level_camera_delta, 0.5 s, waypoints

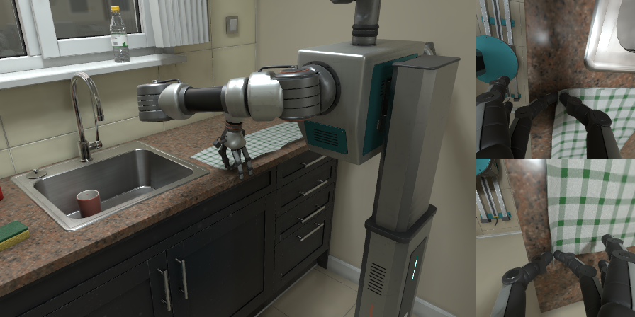R 395 556 1686, -15 98 15, -70 -21 68, 0, tips 0 -13 144, 23 79 144, 0 4 147, -23 79 145. L -37 555 1240, -10 99 10, -71 -14 69, 0, tips 0 15 144, 23 -79 145, 0 -3 146, -23 -79 144. Base. Camera 750, -1 39 92, 100 2 0

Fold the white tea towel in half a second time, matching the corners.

R506492494500500500526t500490501i500523485m500516499r500523484 L505492495500500500525t500507501i500477485m500481500r500477484 B500500500
